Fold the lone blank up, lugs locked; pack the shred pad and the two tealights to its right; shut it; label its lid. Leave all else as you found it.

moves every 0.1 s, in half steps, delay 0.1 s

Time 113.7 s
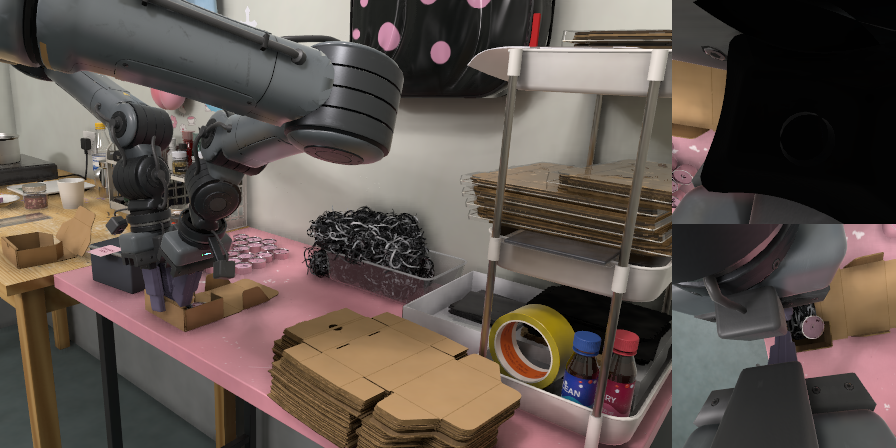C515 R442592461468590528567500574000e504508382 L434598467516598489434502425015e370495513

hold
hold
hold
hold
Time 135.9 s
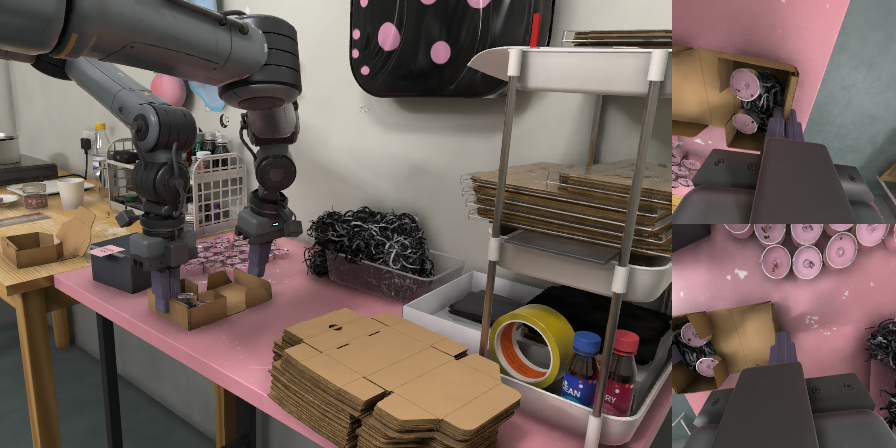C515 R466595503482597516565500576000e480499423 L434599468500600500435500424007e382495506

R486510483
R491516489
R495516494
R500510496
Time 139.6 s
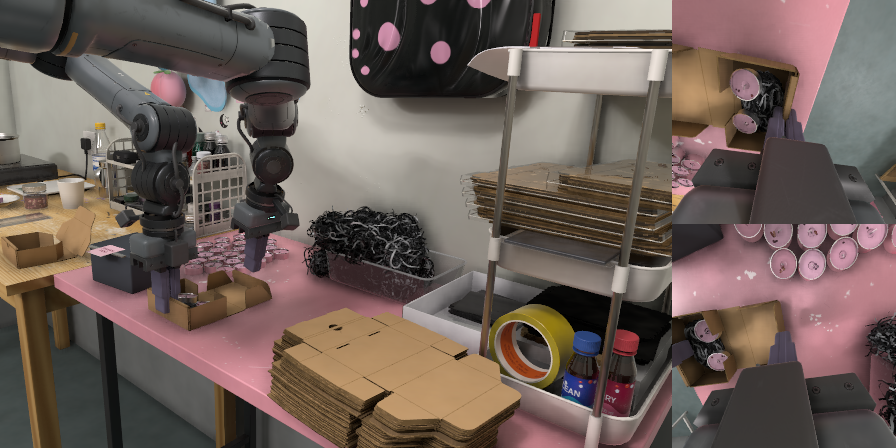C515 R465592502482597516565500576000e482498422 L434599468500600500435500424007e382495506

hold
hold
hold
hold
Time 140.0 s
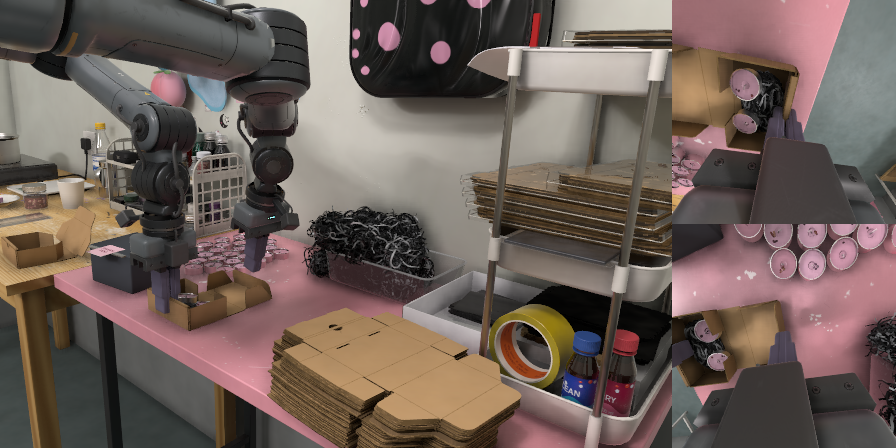C515 R465592502482597516565500576000e482498422 L434599468500600500435500424007e382495506

hold
hold
hold
hold
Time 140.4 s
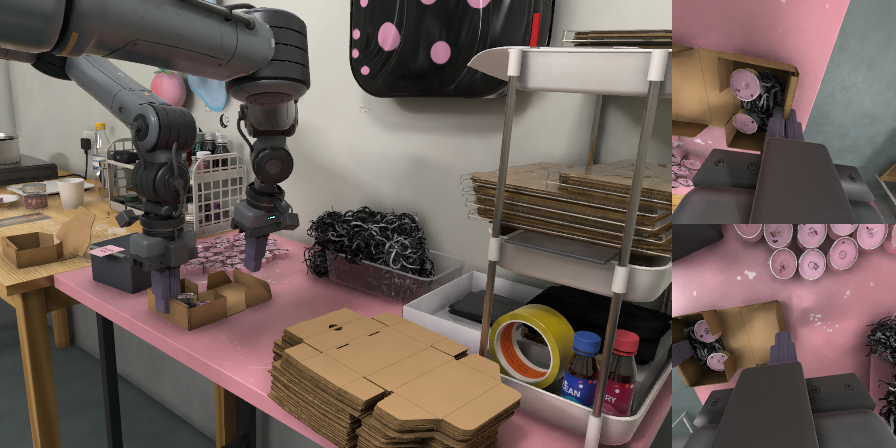C515 R465592502482597516565500576000e482498422 L434599468500600500435500424007e382495506

hold
hold
hold
hold
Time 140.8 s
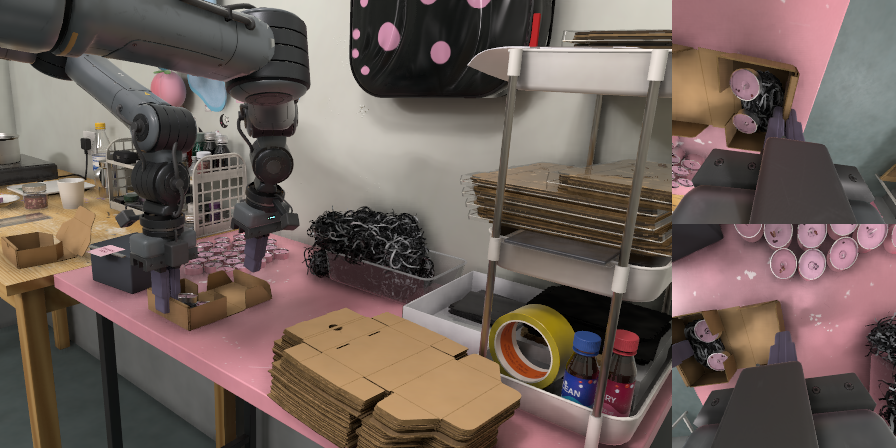C515 R465592502482597516565500576000e482498422 L434599468500600500435500424007e382495506

hold
hold
hold
hold
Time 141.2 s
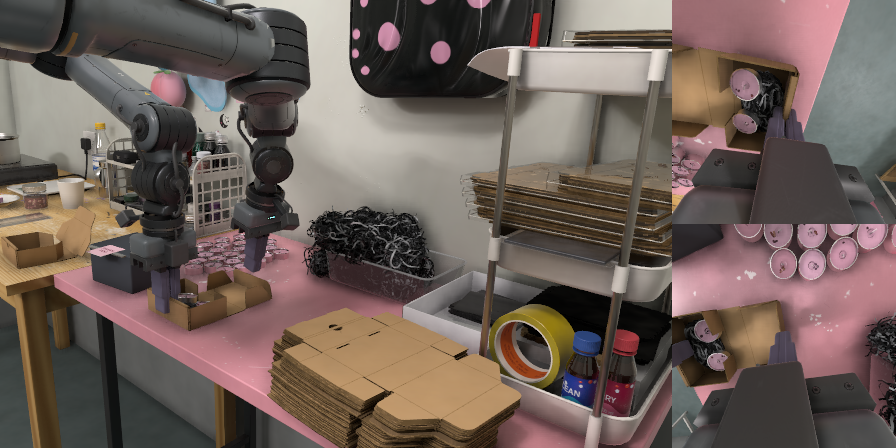C515 R465592502482597516565500576000e482498422 L434599468500600500435500424007e382495506

hold
hold
hold
hold
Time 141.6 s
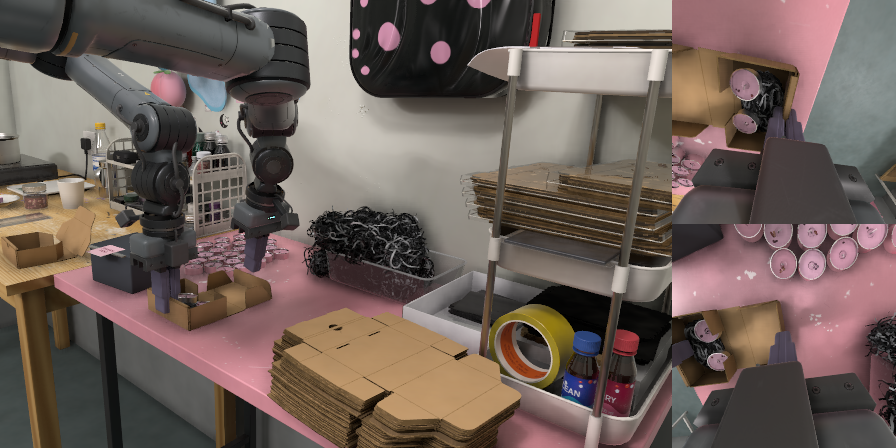C515 R465592502482597516565500576000e482498422 L434599468500600500435500424007e382495506

hold
hold
hold
hold
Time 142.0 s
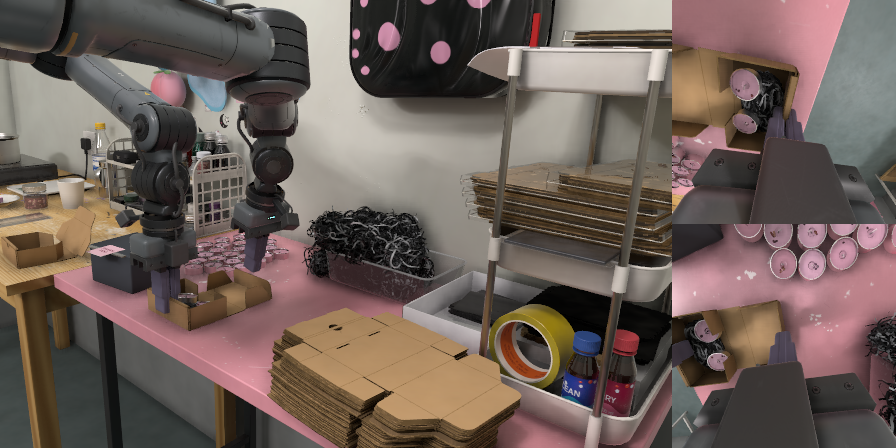C515 R465592502482597516565500576000e482498422 L434599468500600500435500424007e382495506

hold
hold
hold
hold
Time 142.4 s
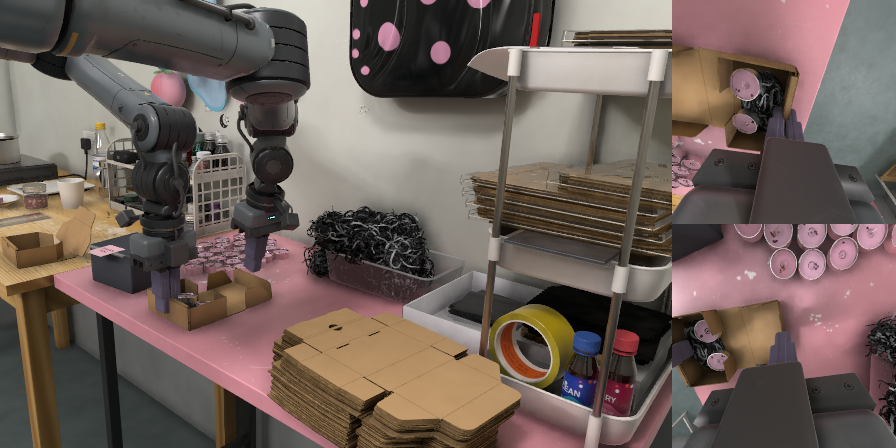C515 R465592502482597516565500576000e482498422 L434599468500600500435500424007e382495506

hold
hold
hold
hold
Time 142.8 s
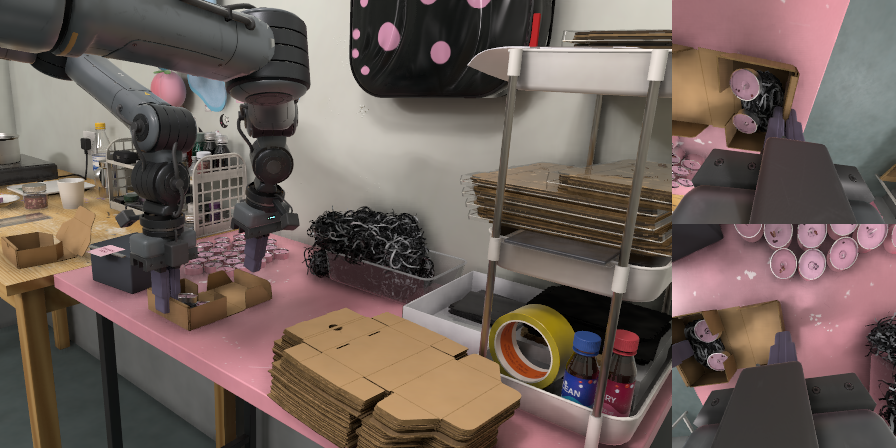C515 R465592502482597516565500576000e482498422 L434599468500600500435500424007e382495506

hold
hold
hold
hold
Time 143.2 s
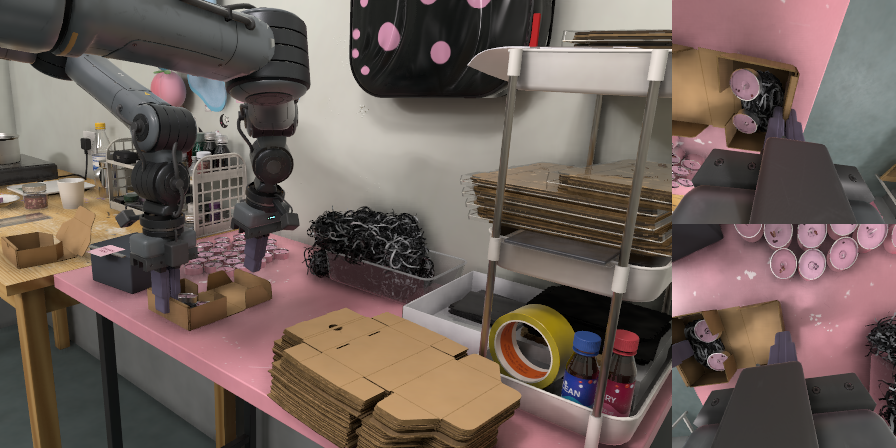C515 R465592502482597516565500576000e482498422 L434599468500600500435500424007e382495506

hold
hold
hold
hold
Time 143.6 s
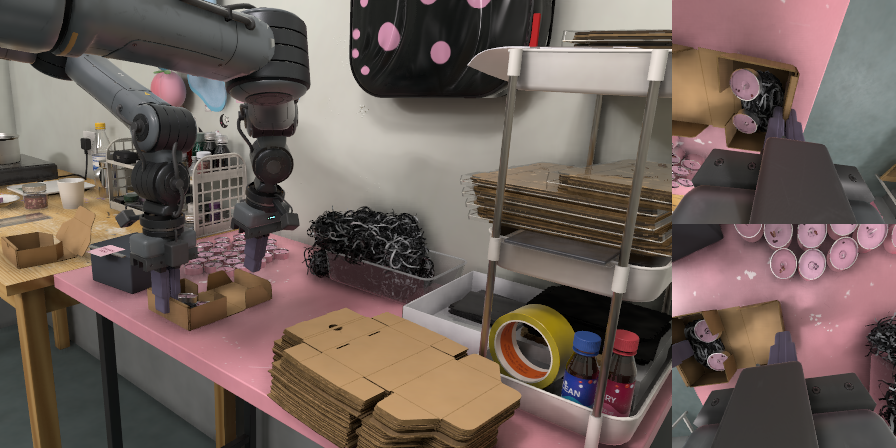C515 R465592502482597516565500576000e482498422 L434599468500600500435500424007e382495506

hold
hold
hold
hold
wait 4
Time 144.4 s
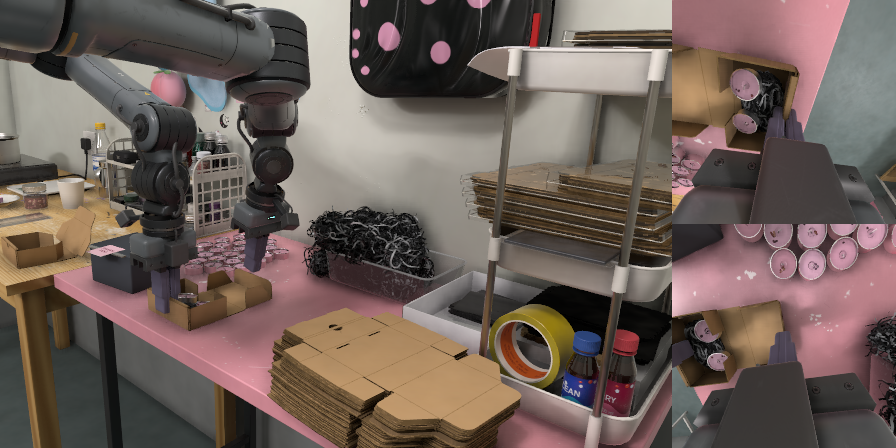C515 R465592502482597516565500576000e482498422 L434599468500600500435500424007e382495506

hold
hold
hold
hold
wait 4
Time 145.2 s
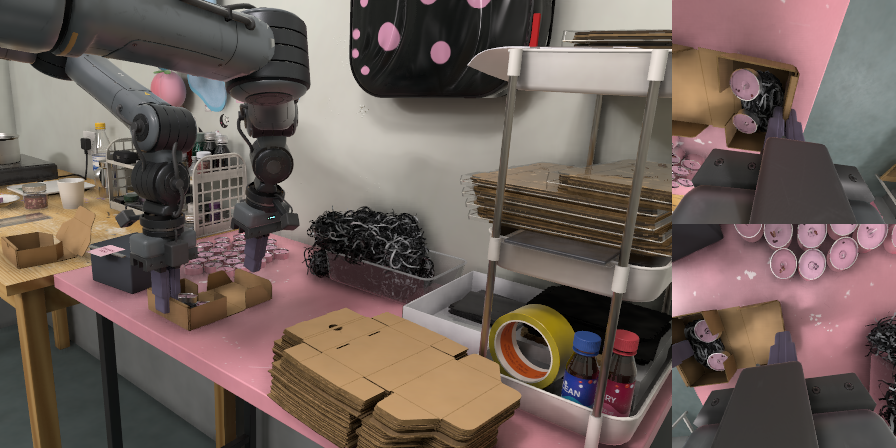C515 R465592502482597516565500576000e482498422 L434599468500600500435500424007e382495506

hold
hold
hold
hold
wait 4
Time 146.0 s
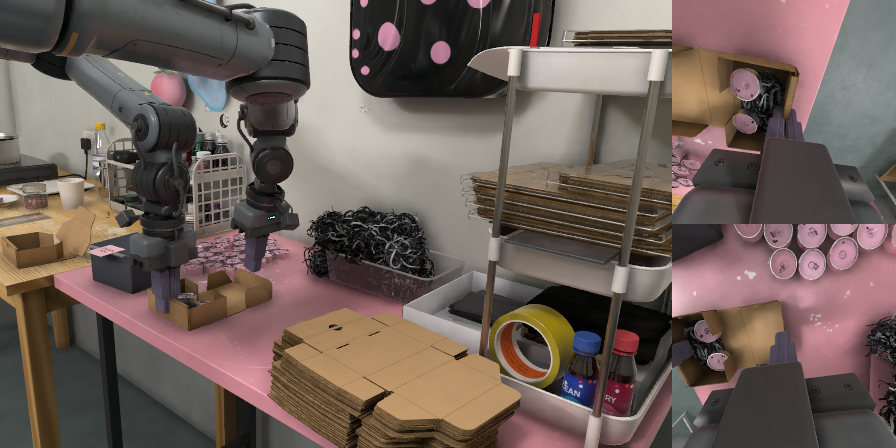C515 R465592502482597516565500576000e482498422 L434599468500600500435500424007e382495506

hold
hold
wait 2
R500484474500500498540
R499468448498500498540
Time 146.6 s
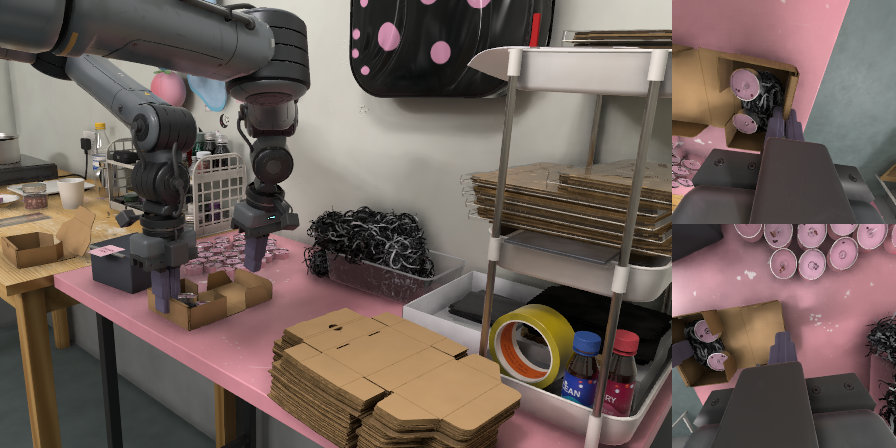C515 R464590500482597516565500576000e484497420 L434599468500600500435500424007e383495506

R509476423498502498540 L500508498
R511494408498500496540e560486434
R515500400496500496540
R515500402496500496540
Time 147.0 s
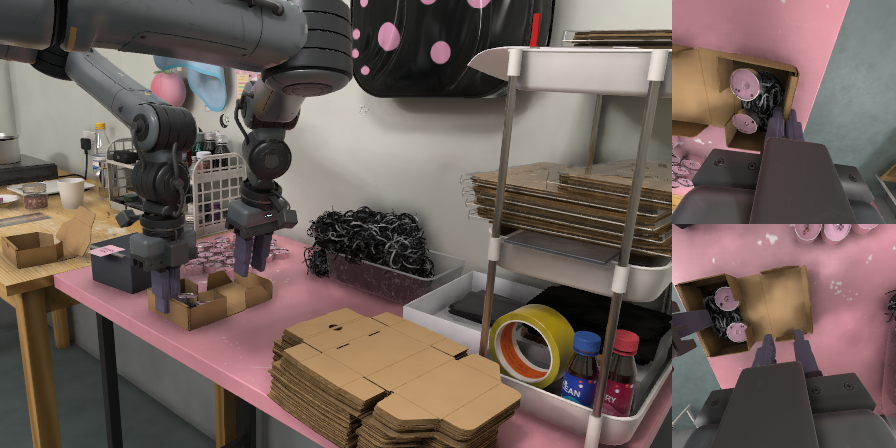C515 R466587484485598514565499576036e494494409 L434599468500600500435500424007e382495506

R513508402496496498540 L500506500
R506518411498490500536
R494536440500480504500
R483550469505472508500 L500504500
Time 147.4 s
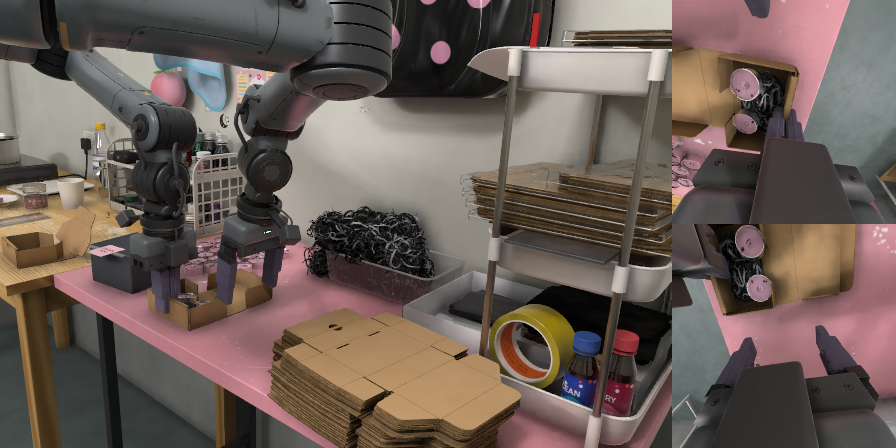C515 R468590464485598512561500579093e503494394 L434599468500600500435500424007e382495506

R477556486507468511500
R477554492505470512500 L500500500
R484534500505482510500 L500480500e496484504
R492510503505494508500 L500456500e497466506
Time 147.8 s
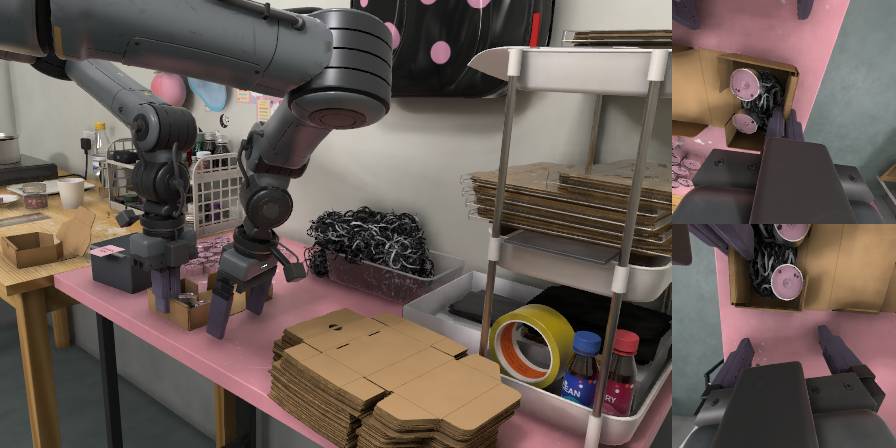C515 R463601461475596511542500591094e503500391 L434599468499600500435500424007e382495506

R498498504505500508500 L502444502
R498498504505500508500 L500444500
R496498504505500508500 L500444498
R492500505503502510500 L500448500
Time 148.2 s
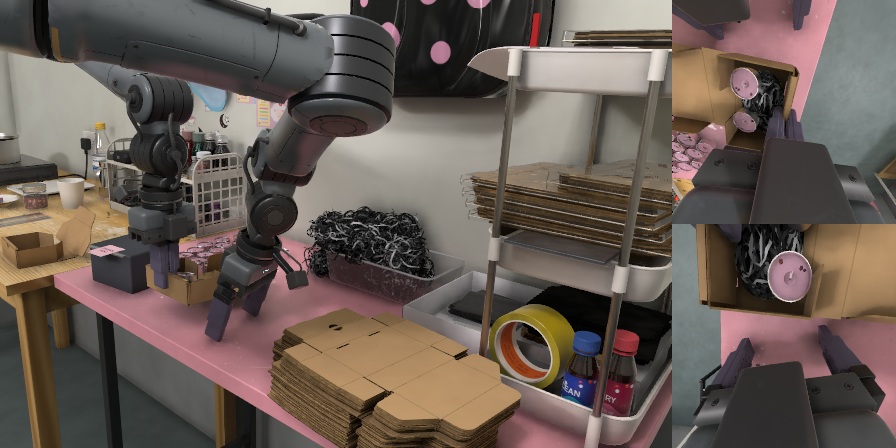C515 R463601462469594515541499591094e504502389 L434587468500600500435500424007e381487507

R485498511506500518500e501506492 L500468500
R476498520510500523500e499514492
R472498523513500527500e499522488
R474498521512500525500 L500504500
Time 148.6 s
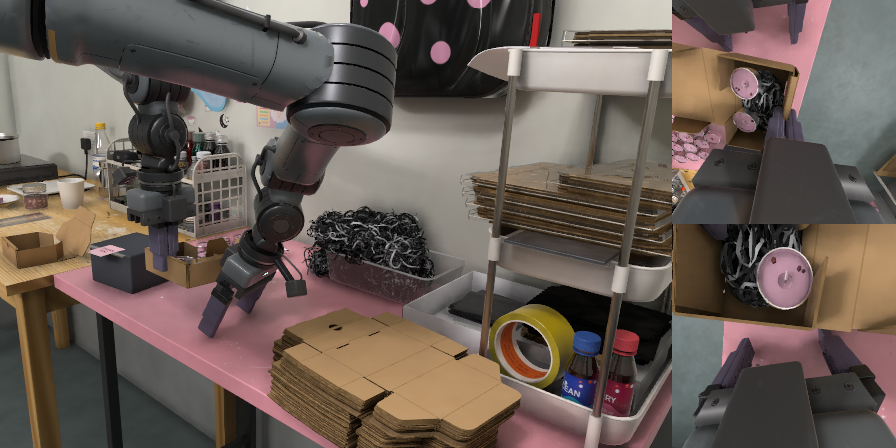C515 R458601465456588520542500591094e504504387 L434581468500600500435500424007e380483508

R485498513508500515500 L500518500
L500532500
L500540500
R498500498 L502542500
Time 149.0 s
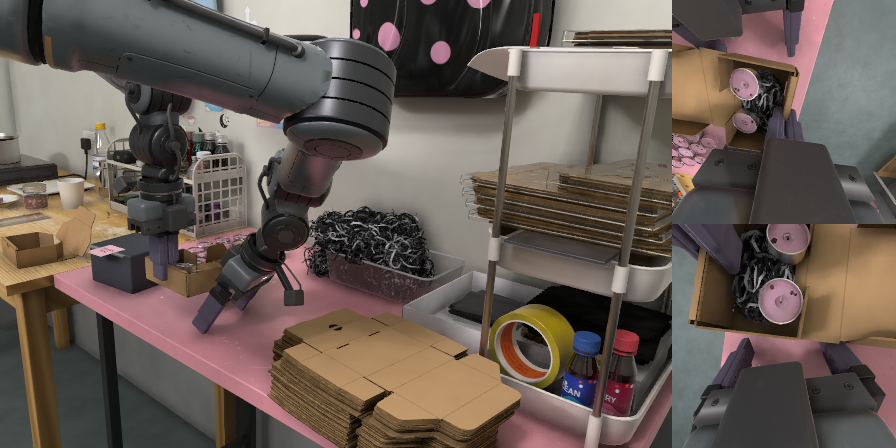C515 R456601468448582524542500591094e504507386 L434586468499600500435500424007e381486508

R493500495 L500538500
R489500491 L500532500e504516496
R487500487 L500524500e506508495
R487500485500502500500 L502518500
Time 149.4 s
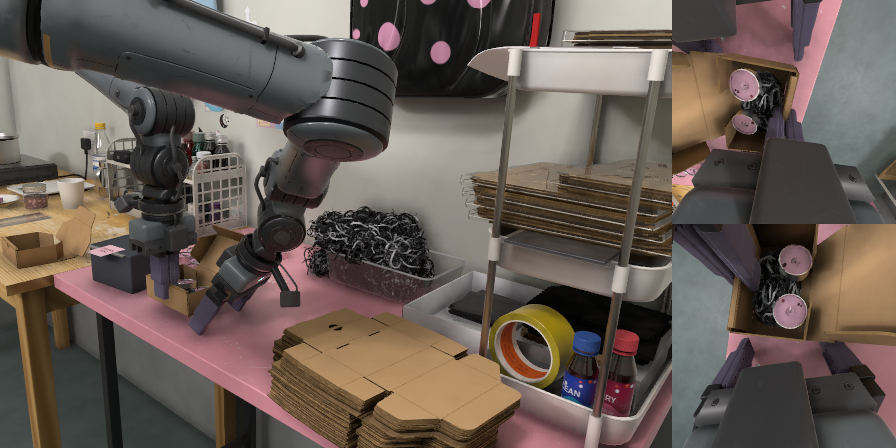C515 R454601466448582524542500591094e504507384 L434594468500600500435500424007e382491507

R487500493500516500500 L500516500
R488498503500530500500 L500518500
R487500507502536500500 L500520500
R489500507502534500500 L500518500
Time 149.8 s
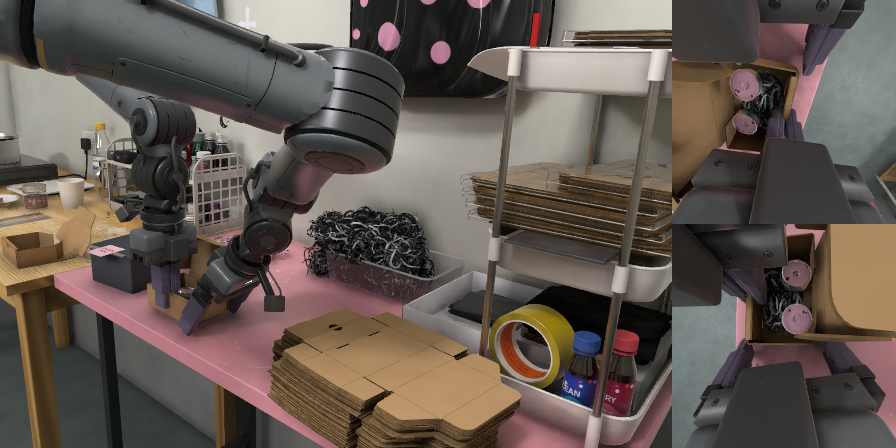C515 R452600465452582531555500584094e505509380 L434597468500600500435500424007e382493506

R494500503500522502500 L500510500
R498500502
R500500502500500500500
R500500500500498500493
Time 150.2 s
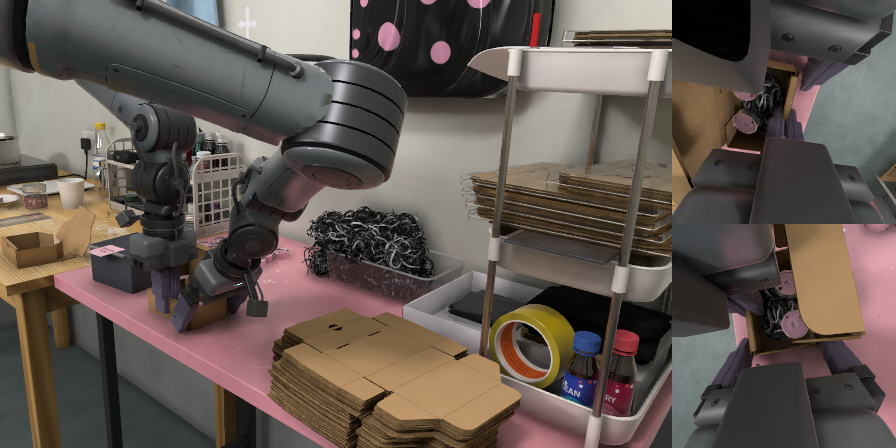C515 R450601466456582538566500575094e505512376 L434599468500600500435500424007e383494506

hold
hold
hold
hold
